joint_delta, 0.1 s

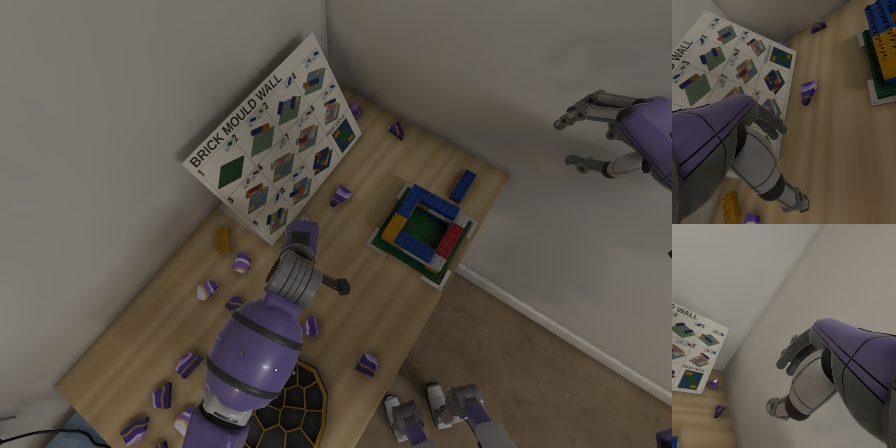R joints 146 58 -85 125 56 -68 66, 540 -139 398, 57 10 -82, 80 15 58, 39, tips 15 20 124, 24 74 125, 6 74 126, -10 40 66. L joints 110 63 -83 104 64 -60 26, 576 267 106, 4 12 -99, -95 31 0, 82, tips 15 1 125, 24 -95 126, 7 -95 125, -10 -40 66. Torso joints 407. Base. Camera 372 239 769, 35 -7 -94, -26 -97 -2

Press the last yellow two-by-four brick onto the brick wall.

R499500499500499500501499t500500500i500501500r500500500 L491533493442493526475499t500499500i500499500m500500500r500499499 B500500500
